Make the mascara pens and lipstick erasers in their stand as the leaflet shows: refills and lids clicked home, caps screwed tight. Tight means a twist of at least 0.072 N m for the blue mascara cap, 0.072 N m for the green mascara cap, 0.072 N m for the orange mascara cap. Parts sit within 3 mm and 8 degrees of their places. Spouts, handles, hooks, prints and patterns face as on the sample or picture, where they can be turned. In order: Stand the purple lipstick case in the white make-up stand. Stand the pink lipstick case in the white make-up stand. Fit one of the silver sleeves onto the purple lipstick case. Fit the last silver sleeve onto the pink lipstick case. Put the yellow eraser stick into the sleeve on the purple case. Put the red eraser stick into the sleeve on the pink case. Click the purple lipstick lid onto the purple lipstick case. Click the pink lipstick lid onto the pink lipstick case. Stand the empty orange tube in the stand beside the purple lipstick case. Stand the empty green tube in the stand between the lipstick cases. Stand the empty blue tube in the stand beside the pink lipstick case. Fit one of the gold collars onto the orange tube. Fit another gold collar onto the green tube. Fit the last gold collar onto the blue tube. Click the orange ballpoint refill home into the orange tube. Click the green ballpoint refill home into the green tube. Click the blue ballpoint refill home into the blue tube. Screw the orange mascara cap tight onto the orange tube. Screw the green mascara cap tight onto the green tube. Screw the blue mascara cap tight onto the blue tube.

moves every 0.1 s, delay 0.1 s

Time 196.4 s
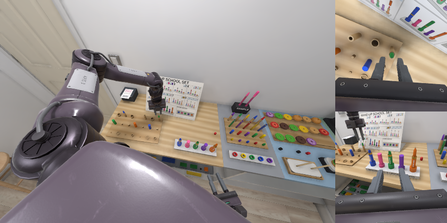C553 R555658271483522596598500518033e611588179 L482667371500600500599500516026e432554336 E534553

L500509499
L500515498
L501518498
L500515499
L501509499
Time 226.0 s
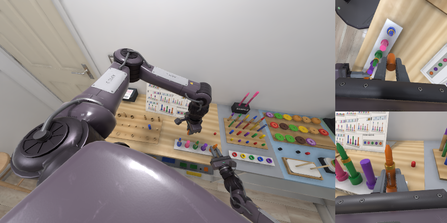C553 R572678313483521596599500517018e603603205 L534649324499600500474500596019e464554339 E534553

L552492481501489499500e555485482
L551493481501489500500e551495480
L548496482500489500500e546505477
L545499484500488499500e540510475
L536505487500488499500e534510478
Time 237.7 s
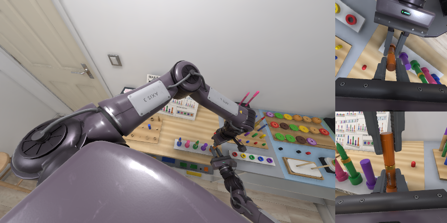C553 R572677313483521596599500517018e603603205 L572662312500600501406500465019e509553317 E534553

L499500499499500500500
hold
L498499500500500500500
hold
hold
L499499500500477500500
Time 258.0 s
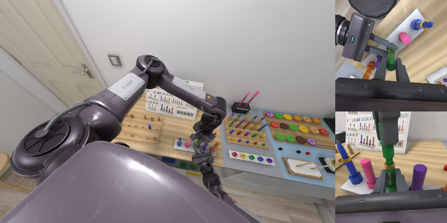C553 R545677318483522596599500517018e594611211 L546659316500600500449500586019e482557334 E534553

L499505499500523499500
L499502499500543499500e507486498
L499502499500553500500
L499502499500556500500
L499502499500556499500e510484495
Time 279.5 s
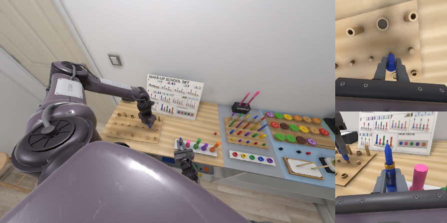C553 R519677323483522596599500517018e578619217 L466679353501600500590500456018e416559328 E534553

L524474485500469501500
L530476480500461501500
L533478478500458501500
L534479478499458501500e517500510
L534480478499457500500e521499511
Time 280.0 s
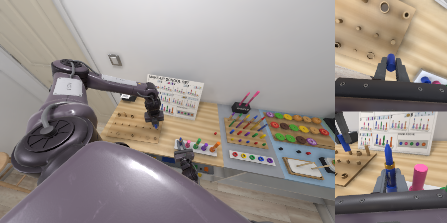C553 R519677323483522596599500517018e578619217 L479666345500600501599500514018e418558329 E534553

L534481478500457500500
L533482478500457501500
L534481478500457501500
L535482477500457501500e533502511
L535483477500457500500e535493511
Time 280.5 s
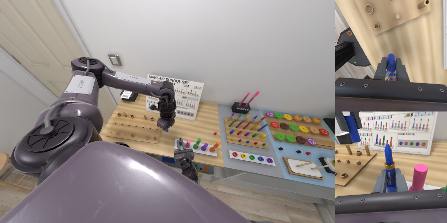C553 R519677323483522596599500517018e578619217 L500655333500600500552500585018e430559335 E534553

L535485478500457500500e540487510
L533487479500457501500e542485508
L528492482499457501500e535488505
L522497485500459500500e528494502
L513502490500465500500e518496501
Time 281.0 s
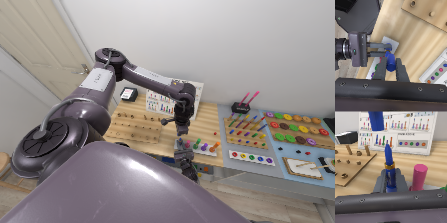C553 R519678323483522596599500517018e577620217 L517649323500600500474500597018e450554340 E534553

L505505495500474500500e510500500
R500499499 L501503498500486499500e502501500
L500500499500495499500
L499499499500499500500
L500499499
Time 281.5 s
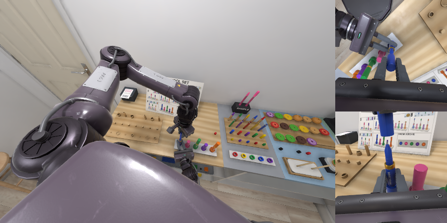C553 R519677323483522596599500517018e578619217 L520650321501600500445500583018e455553340 E534553

hold
L499502499
L499505499
L499511499
L500517498
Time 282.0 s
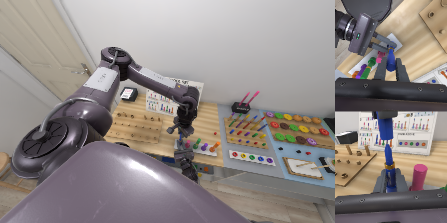C553 R519677323483522596599500517018e578619217 L520652321500600500445500583018e455554340 E534553

L500518499
L500515499
L500512498
L500509498501504500500
L500505499500523500500
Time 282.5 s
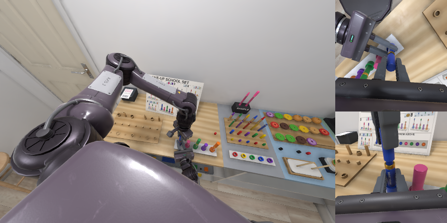C553 R519677323484522596599500517018e578619217 L519660321500600500446500584019e456558339 E534553

L500502499500544500500e508492500
L500502499500553499500
L500502499500555499500e509487500
L500502499500556499500
L500502498500556500500
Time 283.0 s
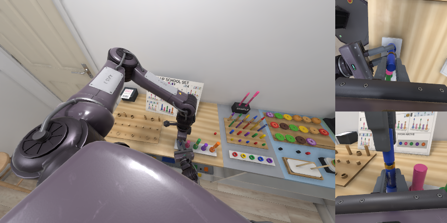C553 R519677323484522596599500517018e578619217 L520661321500600500527500596019e459554340 E534553

L500502498500555500500
L500502498500556500500
L499502498499556499500e503496500
L499502498499556499500
L499502498500556499500e501502500
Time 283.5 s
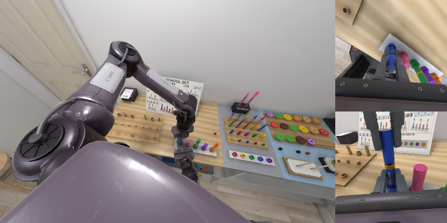C553 R519678323483522596599500517018e577620217 L520662321500600500597500525019e462550340 E534553

L499502498500556500500
L499502498500555500500e502504500
L499502498500555500500e501505500
L499502498500556500500e501505500
L499502498499556499500
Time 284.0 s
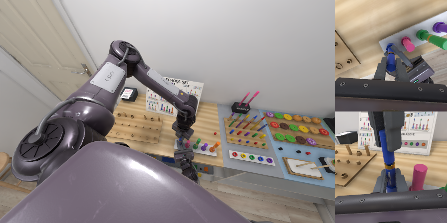C553 R519677323484522596599500517018e578620217 L520661321500600501577500437018e462549340 E534553

L499502498499556499500e501502500
L499502498500556500500e502503500
L498502498500556500500e501504500
L498502499499556500500
L498502499499555500500e501503500
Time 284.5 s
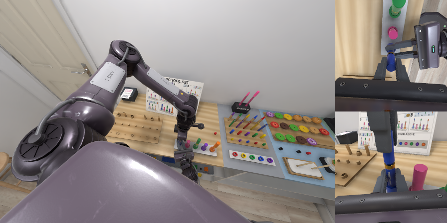C553 R519677323484522596599500517018e578619217 L520661321500600501473501404018e462549340 E534553

L499502499500555500500
L499502499500556499500e501503500
L499502499499552500514
L499502499499533500500
L499502499500512500500
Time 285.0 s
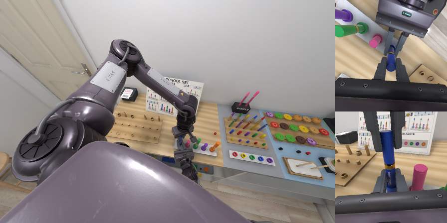C553 R519677323484522596599500517018e578619217 L520661321500600500405500468019e463548340 E534553

hold
hold
hold
hold
L500499499500477500500
L500499499500454500500
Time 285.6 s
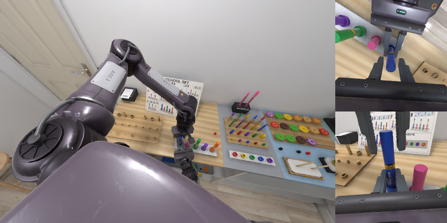C553 R519677323483522596599500517018e578619217 L520662321500600500405500468032e463548339 E534553

L499499499500446501500
L499499499500445501500
L500500499501445501500
L500500499501445501500
L500499499500445500500
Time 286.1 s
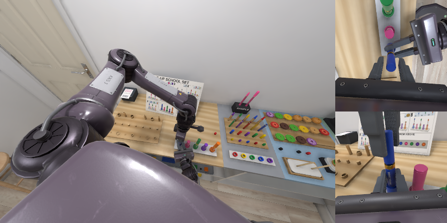C553 R519677323483522596599500517018e578619217 L519662321500600500478500402032e459555340 E534553

L500499499500445500500
L500500499501445501500e499509499
L500500499501445501500
L501499499500445500500
L500499498500445500500
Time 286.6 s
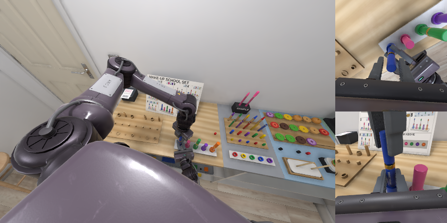C553 R519677323483522596599500517018e578619217 L519662321500600500574500432032e456561339 E534553

L500499498500445501500
L500500499500445501500e500509498
L500500499501445501500
L500499499501445501500e499505499
L500499499500445500500e501499500
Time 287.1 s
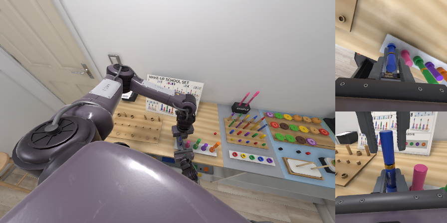C553 R519677323483522596599500517018e578620217 L520662321500600500596500529032e453567338 E534553

L500499499500445500500
L500499498500445501500e502501500
L500500498500444501500e503497501
L501499499500445501500
L500499499500449501500e503499500
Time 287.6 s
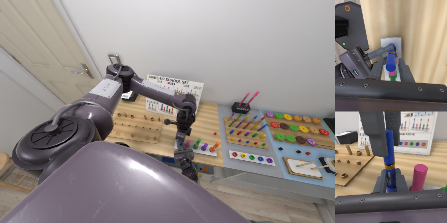C553 R519677323483522596599500517018e578620217 L520662321500600500522500598032e453567338 E534553

L499500499500468500500
Le502495501
L499499498500498500500
L501498499500500500484
hold
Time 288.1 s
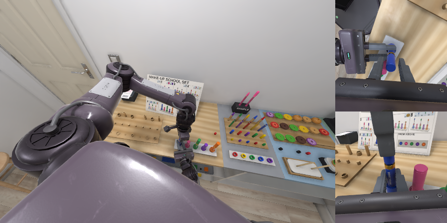C553 R519677323483522596599500517018e578619217 L519662321500600500483500599032e454566338 E534553

hold
hold
hold
L499500498501500500496
L499500498501504500500
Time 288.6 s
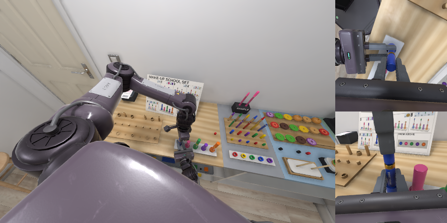C553 R519677323483522596599500517018e578619217 L520662321500600500484500599019e454566338 E534553

L500500499500523500500
L500500499500543500500
L500500499500553500500
L500500499500555499500e505488502
L500500499500555499500
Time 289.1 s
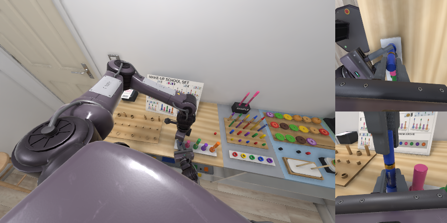C553 R519677323484522596599500517018e578619217 L520662321500600500547500588019e455564339 E534553

L500500498500555500500
L500500498500555500500
L499500498500555499500e506487501
L499500499500555499500
L500500499500555500500
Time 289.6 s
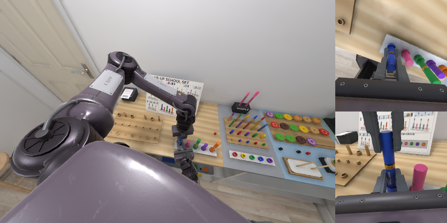C553 R519677323483522596599500517018e578619217 L519662321500600500600500504019e458557340 E534553

L500500499500555500500
L500500499500555500500e509487500
L499500498500556499500
L500500498500555499500e505494500
L500500498500555500500
